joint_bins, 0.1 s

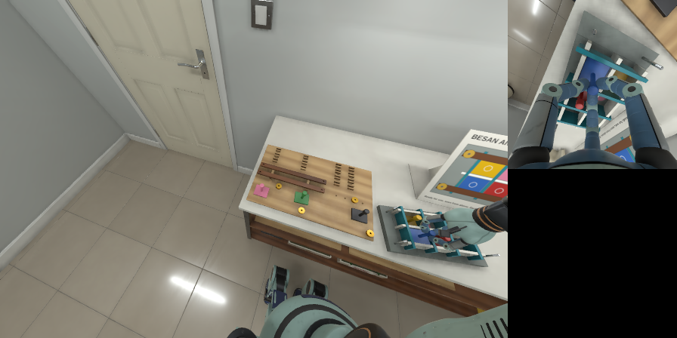R joints 37 21 111 9 41 -48, 341 -271 900, -1 1 -100, 100 9 0, 12, tips 0 -14 146, 13 7 146, -11 6 146. Torso joints 239. Base. Head 19 58. Camera 40 233 1473, 51 18 -84, 33 -94 0

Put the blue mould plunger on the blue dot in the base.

128 131 129 129 125 127 0 128 128 128 128 128 128 128 128 128 128 128 128 128 128 128
